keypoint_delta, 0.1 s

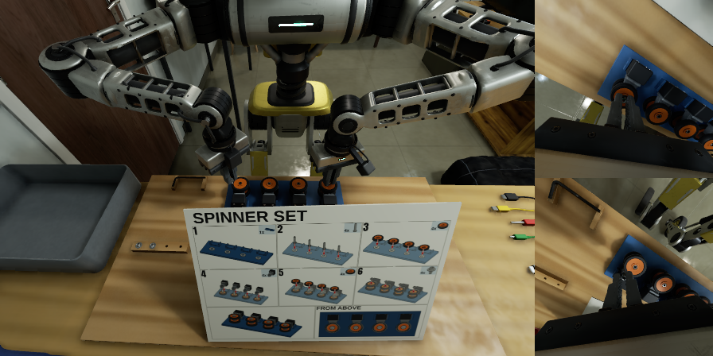R -116 481 389, -1 100 1, 73 0 69, 9. L 141 512 394, -1 100 1, -96 -1 -27, 8. Base. Camera 593, -3 78 62, 100 4 0

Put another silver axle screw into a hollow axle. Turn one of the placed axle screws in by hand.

R514504513511500504492500498 L499500500506500513498500487 B500500500
